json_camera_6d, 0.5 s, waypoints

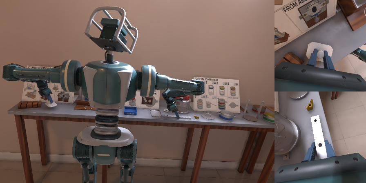R 321 194 1479, 46 83 32, 0 35 -94, 30. L -674 72 1454, 15 81 57, 73 29 -61, 21. Base. Camera 690, 8 -93 -35
{"right": {"position": [0.321, 0.194, 1.479], "rotation": [0.890, -0.428, -0.159, 0.003, 0.353, -0.936], "gripper": 0.030}, "left": {"position": [-0.674, 0.072, 1.454], "rotation": [0.665, -0.507, 0.549, 0.732, 0.294, -0.615], "gripper": 0.021}, "base": [0.000, 0.000, 0.000]}

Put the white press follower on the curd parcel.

{"right": {"position": [0.321, 0.193, 1.479], "rotation": [0.890, -0.428, -0.158, 0.003, 0.353, -0.936], "gripper": 0.021}, "left": {"position": [-0.646, -0.040, 1.422], "rotation": [0.518, -0.561, 0.645, 0.849, 0.250, -0.465], "gripper": 0.011}, "base": [0.000, 0.000, 0.000]}
